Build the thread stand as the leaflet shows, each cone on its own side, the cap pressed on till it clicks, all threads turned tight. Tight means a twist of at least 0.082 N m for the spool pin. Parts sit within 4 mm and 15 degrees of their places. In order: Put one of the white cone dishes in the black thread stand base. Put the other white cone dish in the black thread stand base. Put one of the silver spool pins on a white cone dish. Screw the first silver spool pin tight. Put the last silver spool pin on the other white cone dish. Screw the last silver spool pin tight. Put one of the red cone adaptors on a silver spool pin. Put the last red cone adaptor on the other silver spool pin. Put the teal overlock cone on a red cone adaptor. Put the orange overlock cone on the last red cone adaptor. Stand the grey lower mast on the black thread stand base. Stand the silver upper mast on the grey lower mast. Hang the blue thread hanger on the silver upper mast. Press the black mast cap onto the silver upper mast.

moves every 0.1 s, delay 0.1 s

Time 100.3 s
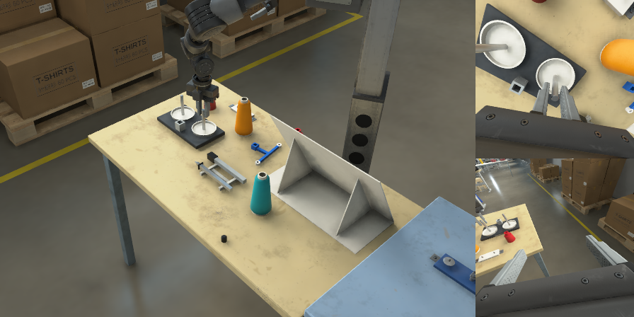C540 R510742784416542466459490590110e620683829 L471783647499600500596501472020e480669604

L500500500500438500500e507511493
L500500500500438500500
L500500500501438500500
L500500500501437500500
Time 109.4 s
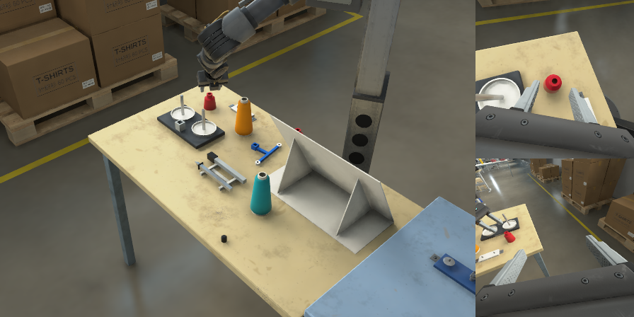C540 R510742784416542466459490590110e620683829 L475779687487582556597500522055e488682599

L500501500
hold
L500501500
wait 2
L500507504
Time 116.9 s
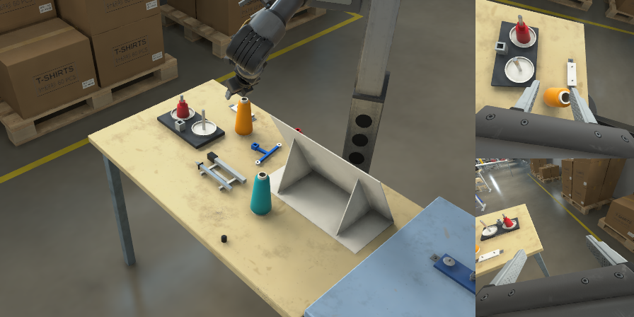C540 R510742784416542466458490590110e620683829 L505759646478580556585487552055e514667554

L560508481502504497500
L558513481500506499500
L557516481498508501500e518512495
L556520481497510502500
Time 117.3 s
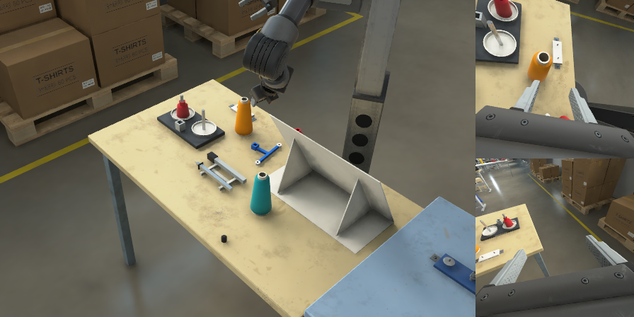C540 R511742784416542466458490590110e620683829 L528763638484580558587484546055e523670550

L554522481496512504500
L552526482494514506500
L550528482493514508500
L540526487494512507500
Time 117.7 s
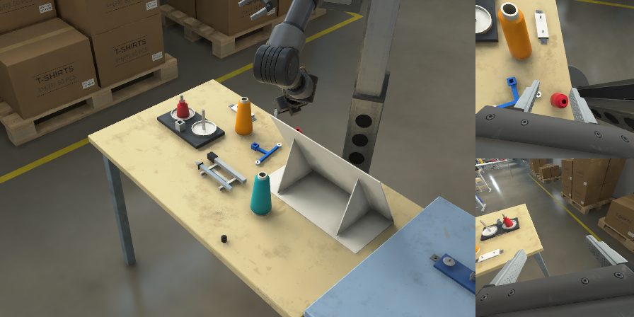C540 R510742784416542466458490590110e620683829 L549772631488583555595492532055e530678551

L527521492496509506500
L513513497
hold
hold
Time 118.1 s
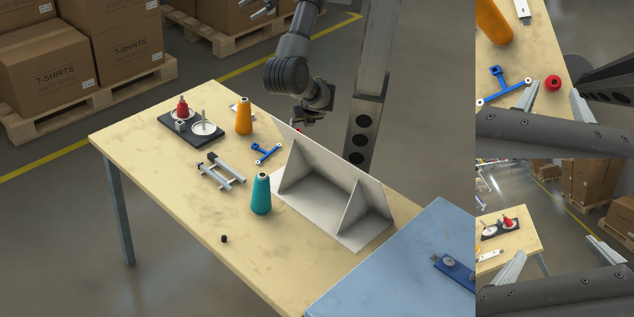C540 R511742784416542466458490590110e620683829 L559779628488584552598500522055e534684553

hold
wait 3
L499500500
hold
hold
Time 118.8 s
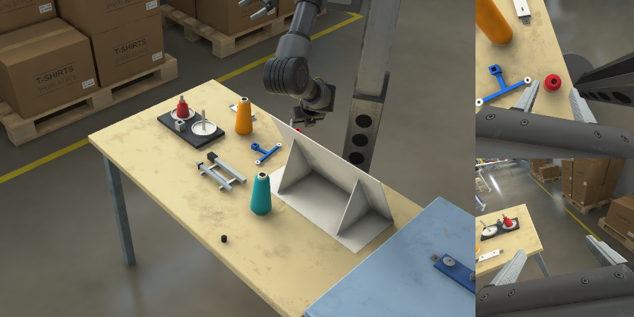C540 R510742784416542466458490590110e620683829 L558779628488585552598500522055e534684553

hold
L499508503
L498515507e496513511
L497521510
L497521509
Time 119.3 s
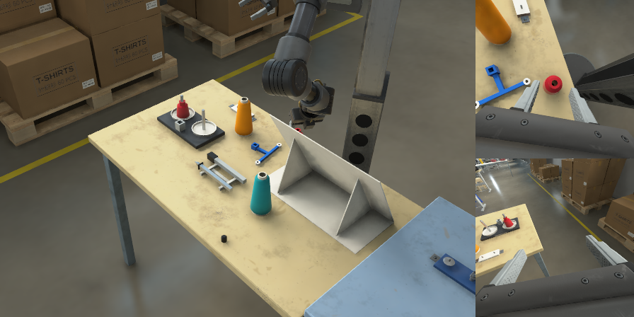C540 R511742784416542466459490590110e620683829 L558784630488584552598500522055e533688556

L498520508499500500500
L499517508
L499510505
hold
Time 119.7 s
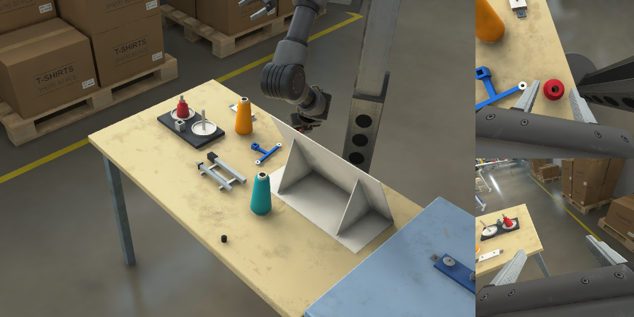C540 R511742784416542466459490590110e620683829 L557791633488585552598500522055e533692560

hold
L500500500500500500460
L500500500500500500460
L501500500500500500460
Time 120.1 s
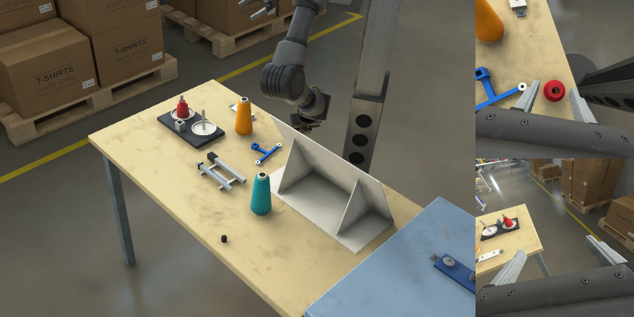C540 R510742784416542466459490590110e620683829 L557791633488585552598500522046e533692560

L500500500500500500467
hold
hold
hold
hold
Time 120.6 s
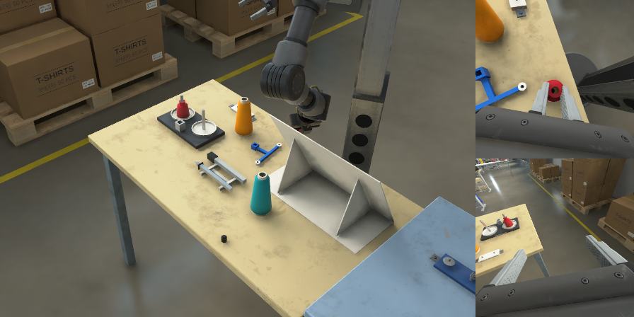C540 R511742784416542466459490590110e620683829 L557791633488585552598500522022e533692560

L495490499499497500500
L488481497498494499500
L472475495495487497500
L457476494494481496500
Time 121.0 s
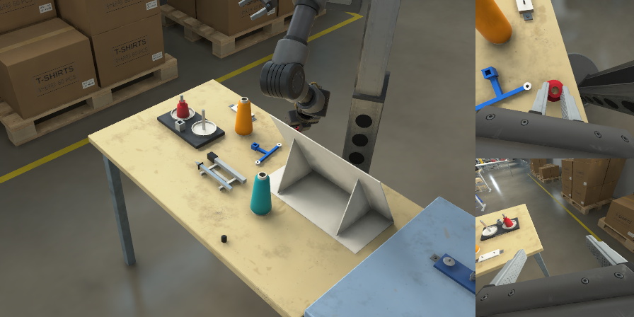C540 R511742784416542466459490590110e620683829 L552785632486587548595499530022e532688557

L446476494494477496500
L443477495496478498500e480476493
L443477496498479499500e480476495
L443477497500481501500
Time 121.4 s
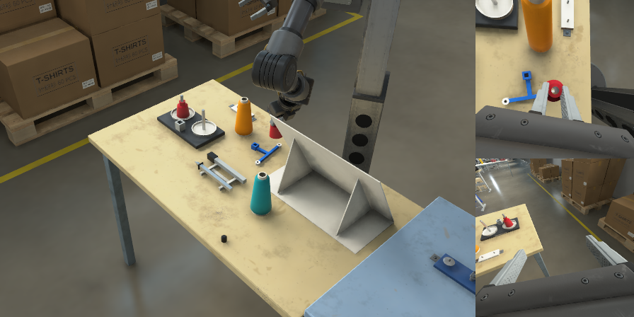C540 R510742784416542466459490590110e620683829 L531776630476590537583498556022e524679554

L443477500502484502500
L443476502503486503500
L443476506503488504500
L444477508502489504500
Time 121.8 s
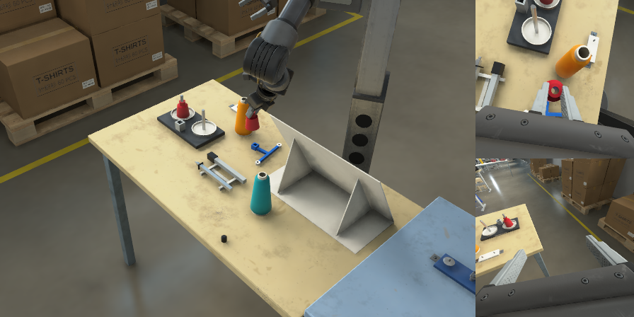C540 R511742784416542466459490590110e620683829 L509767631466588534570499572022e519670552

L445478513502492504500
L445479516502493503500e475487511
L446482521501495502500
L448486524501497501500
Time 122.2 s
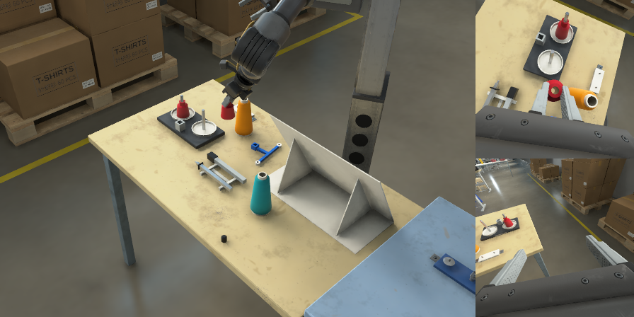C540 R511742784416542466459490590110e620683829 L488759637459585533562500578022e510666556

L451493528500498501500
L458499527
L472508520
L485513511
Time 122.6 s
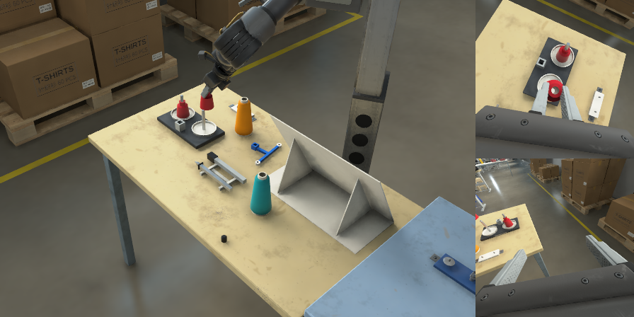C540 R510742784416542466459490590110e620683829 L471758647458585532561500579022e500667566

L496511503
hold
hold
hold
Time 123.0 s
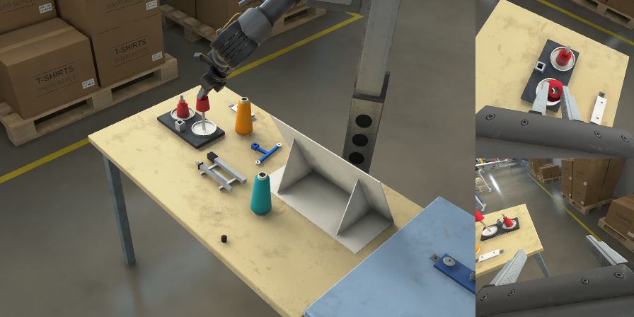C540 R511742784416542466458490590110e620683829 L470761647458585532561500579022e500669567

hold
L500502500
L501504500
L501506500
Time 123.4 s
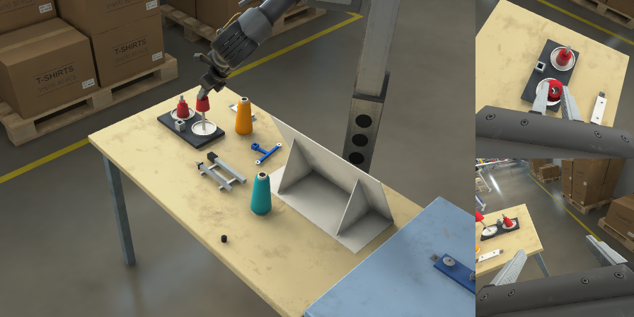C540 R510742784416542466459490590110e620683829 L470762647458585532561500579022e500669568

L501508500
L501515500
L501524500
L500535500e501518512
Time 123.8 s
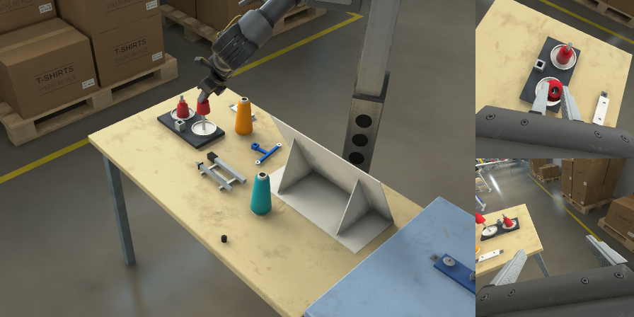C540 R511742784416542466459490590110e620683829 L470767648458585532561500579022e500673569

L500541500
L500537500
L501530500
L500521500
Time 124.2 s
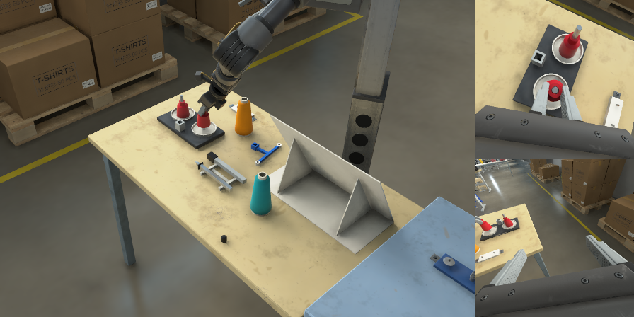C540 R510742784416542466459490590110e620683829 L470781648458585532561500579022e501680575

L500516500
L500508500
L501503500500500500523
hold
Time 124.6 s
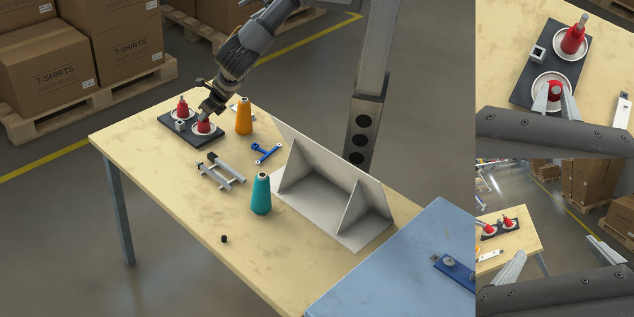C540 R511742784416542466458490590110e620683829 L470785648458585532561500579022e502683576

hold
hold
hold
hold
L505490495500498498500
